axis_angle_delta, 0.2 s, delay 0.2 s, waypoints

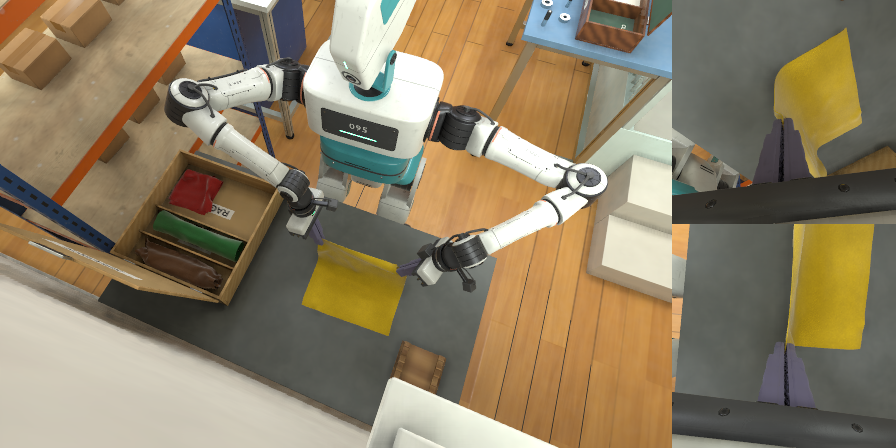R 378 -31 917, 7 22 -97, 100 -5 6, 2. L 384 223 916, 6 -45 -89, 93 -30 21, 2. Base. Camera 752 183 1983, -37 -16 -91, -35 94 -2

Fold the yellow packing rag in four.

right position: 2.8 0.1 0.4; rotation: 0.25 0.94 0.24 2.1; gripper: 0.0
left position: 2.6 0.1 0.3; rotation: 0.06 0.60 0.80 15.1; gripper: 0.0
base: 0.0 0.0 0.0
